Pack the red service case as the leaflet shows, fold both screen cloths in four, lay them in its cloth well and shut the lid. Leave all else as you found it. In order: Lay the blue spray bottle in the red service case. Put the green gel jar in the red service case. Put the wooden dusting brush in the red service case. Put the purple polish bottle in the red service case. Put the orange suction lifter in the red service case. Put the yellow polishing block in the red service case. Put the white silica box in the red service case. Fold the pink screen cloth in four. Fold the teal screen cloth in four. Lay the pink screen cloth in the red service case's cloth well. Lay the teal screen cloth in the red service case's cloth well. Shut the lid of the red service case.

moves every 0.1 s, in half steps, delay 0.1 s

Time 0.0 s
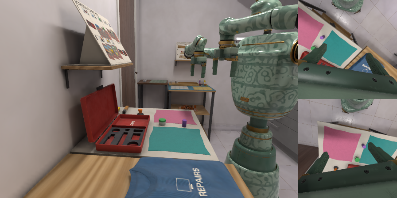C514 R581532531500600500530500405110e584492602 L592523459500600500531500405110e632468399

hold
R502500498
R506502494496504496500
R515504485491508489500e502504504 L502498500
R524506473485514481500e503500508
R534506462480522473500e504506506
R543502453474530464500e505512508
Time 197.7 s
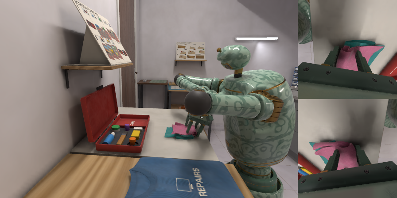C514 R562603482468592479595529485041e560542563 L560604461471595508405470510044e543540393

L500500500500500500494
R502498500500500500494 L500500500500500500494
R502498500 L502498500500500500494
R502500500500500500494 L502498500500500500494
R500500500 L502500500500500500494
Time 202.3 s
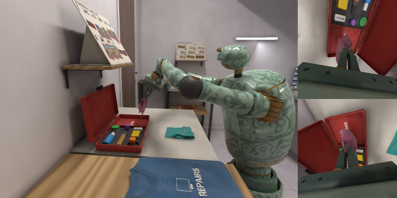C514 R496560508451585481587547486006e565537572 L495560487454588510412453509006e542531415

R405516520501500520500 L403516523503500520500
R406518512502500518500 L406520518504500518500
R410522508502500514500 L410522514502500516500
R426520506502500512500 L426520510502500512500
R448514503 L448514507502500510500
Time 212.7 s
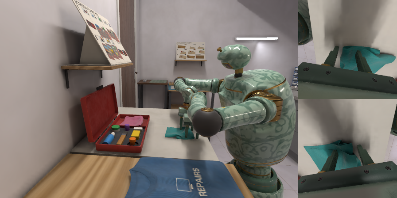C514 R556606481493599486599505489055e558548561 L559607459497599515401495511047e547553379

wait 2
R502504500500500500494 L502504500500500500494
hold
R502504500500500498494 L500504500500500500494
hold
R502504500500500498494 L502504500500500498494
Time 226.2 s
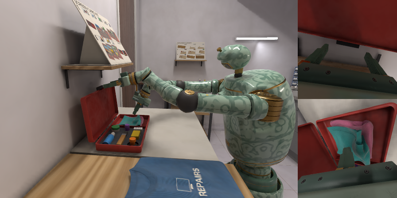C514 R476590504453588491588546490000e557553556 L444539478404525510489499401102e540545416

R514532496
R522520499
R528508499
R532504497
R532500497
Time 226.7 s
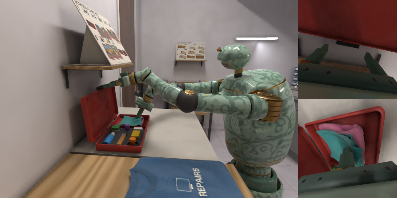C514 R481596504453588491588547490000e558558559 L444539478404525510489499401102e540545416

R530486499500500500500
R528468503
R530446507e505462520
R530430509
R528434507
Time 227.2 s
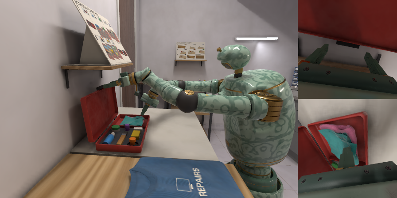C514 R489588504452587491588547490000e560554565 L444539478404525511489499401102e540545416

R522450507
R510472504
hold
hold
hold
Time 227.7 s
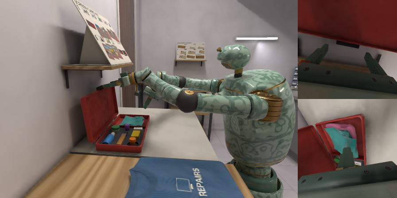C514 R493579505453588491588546490000e561547567 L444539478404525510489499401102e540545416

R520496515498508498540 L490500500
R539492533494520494540 L476504501502500500500
R559488556488532490540 L472504503
R578484574486542486540 L472504503
R590482582484548486540 L474504501
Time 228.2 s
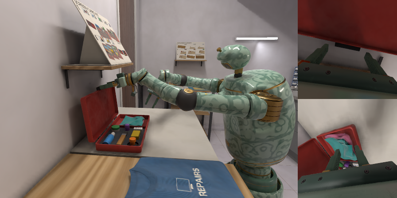C514 R503578514456590493587540472053e566545575 L438540478404525511489500401102e540544420

R596482585484552484532 L476504501
R598484589484554482500 L478504503
R596482589486554484500 L480504503
R598482587488554484500 L488502500
R598482587488554484500
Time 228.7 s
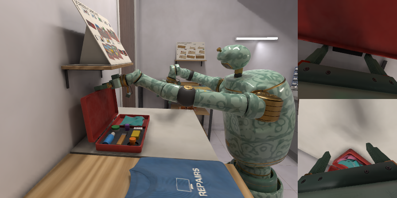C514 R528573538467594499566522428100e586537595 L432542479404525511489500401102e542542429

R594482582490552486500
R586484576492550486500
R568486560494540488500 L502498500
R547490541496526492500
R525496521498514494500
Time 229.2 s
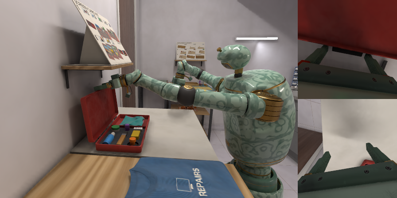C514 R550569558478598502532509406100e609535606 L432542479404525511489500401102e542542430

R508498506
hold
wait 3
R502500500
hold
hold
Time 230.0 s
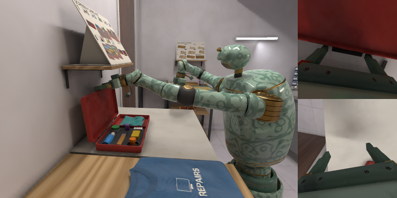C514 R552569560480598503528508404100e612536607 L432542479404525511489500401102e542542430

hold
L502498500500500500468
hold
hold
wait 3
L518496498500500496500
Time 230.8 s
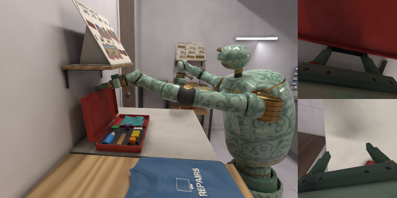C514 R552569559480598503528508404100e612536607 L432542479404525511489500401080e542542430

L538496495498500490500
L562496494498500486500e490502440
L578500492498500482500
L586506490497500478500
L588512490497500478500
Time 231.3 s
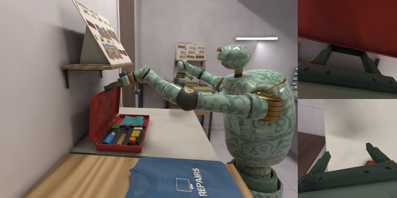C514 R552569559480598502528508404100e612536607 L444541477407534510489501401080e540543418

L588520490497500476500e499506462
L586528490497500476500e501504466
L584536492497500476500
L582542492497500476500
L580550492497500474500
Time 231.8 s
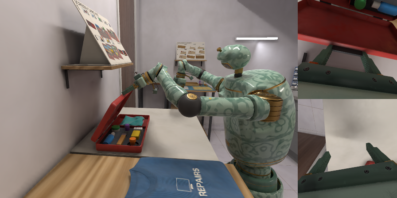C514 R552569559480598502528508404100e612536607 L470549474416554509490501401080e540547407

L574554492497500474500
L568562494497500476500
L564568494497500476500
L558574494497500474500
L550576495497500474500
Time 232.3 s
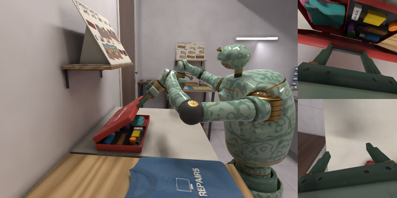C514 R552569559480598502528508404100e612536607 L488566472430571508489501401080e540552402

L544582497497500474500
R500500500 L536588497497500474500
L522576499497500478500
L512564498498500482500
L506550498498500486500
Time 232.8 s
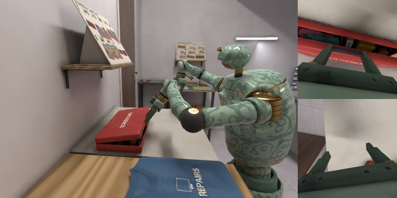C514 R552569559480598502528508404100e612536607 L499586472446584506489500401080e541559399

L502538498498500490500
L500522500
hold
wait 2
L498510500
L496514500
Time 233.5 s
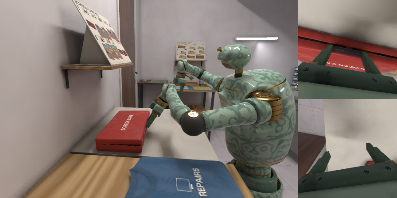C514 R552569559480598503528508404100e612536607 L500592471450586506490500401080e542562399

L496518500
L496520500
L496522500
L496522500
L496522500
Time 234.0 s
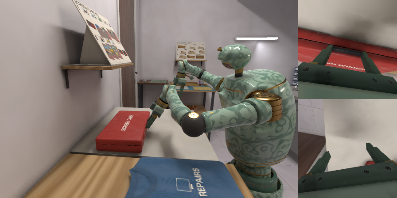C514 R552568559480598503528508404100e612536607 L500594471449586506490500401080e542564399

L496522500
L498502500500500500500
L496502500500500498500
hold
hold
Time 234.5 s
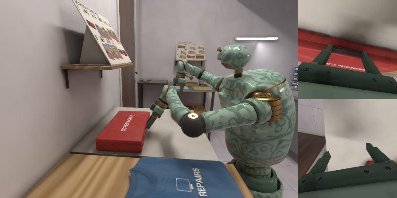C514 R552569560480598503528508404100e612536607 L500594471449586505490500401080e542564399

hold
hold
L500500500
hold
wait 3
L500500500500500500520
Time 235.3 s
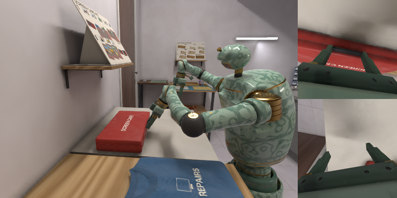C514 R552569560480598503528508404100e612536607 L500594471450586505490500401080e542564399

hold
hold
hold
L502492498500500498500
L510480498
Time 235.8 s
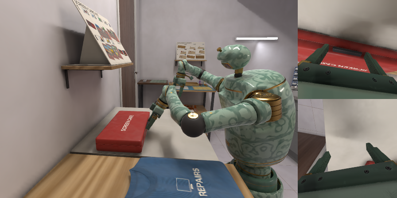C514 R552569560480598503528508404100e612536607 L500594471450586505490500401100e542564399

L520462495500500498500
L532442485
L543432469
L543436449
L540444435
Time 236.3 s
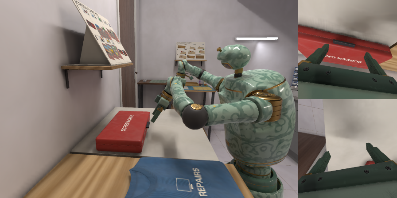C514 R552569560480598502528508404100e612536607 L508581466451587506489500401100e542554395

L538450427
L538452427
L536452427e532470435
L532458435
L523470453
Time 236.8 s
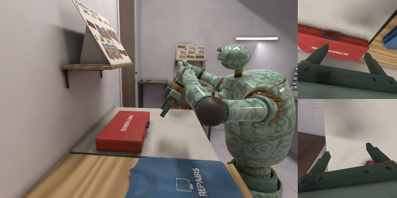C514 R552569560480598502528508404100e612536607 L517567447450587506489501401100e549543376

L515480470
L508490486
L502498496
hold
hold
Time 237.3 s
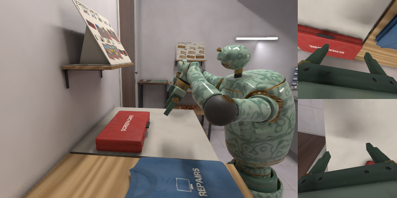C514 R552569560480598502528508404100e612536607 L520564441451587506489500401100e553540370

hold
hold
hold
hold
hold
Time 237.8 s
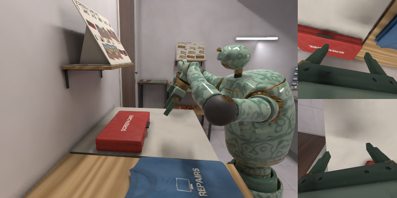C514 R552569560480598503528508404100e612536607 L520564441451587505490500401100e553540370

hold
hold
hold
hold
hold
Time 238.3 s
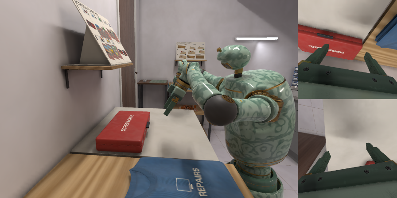C514 R552569560480598503528508404100e612536607 L520564441451587505490500401100e553540370

done
